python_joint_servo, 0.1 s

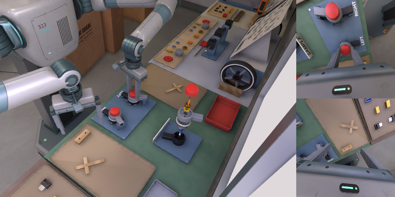R joints 106 51 -101 125 -81 86 -70, 487 -239 949, 0 0 -100, -60 -80 0, 128. L joints 101 26 -105 118 93 -76 -10, 501 71 879, 1 0 -100, -98 18 -1, 42. Torso joints 636. Base. Camera 941 -518 1642, -35 58 -74, 83 55 4
right.servo_j([1.854, 0.886, -1.756, 2.188, -1.410, 1.497, -1.221])
right.gripper.move(0.128)
left.servo_j([1.754, 0.456, -1.833, 2.054, 1.627, -1.334, -0.182])
left.gripper.move(0.042)
torso.move(0.636)
base.move(0.000, 0.000, 0.000)

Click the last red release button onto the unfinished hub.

right.servo_j([1.854, 0.885, -1.755, 2.183, -1.408, 1.498, -1.224])
left.servo_j([1.737, 0.455, -1.845, 2.049, 1.609, -1.325, -0.184])
left.gripper.move(0.032)
torso.move(0.635)
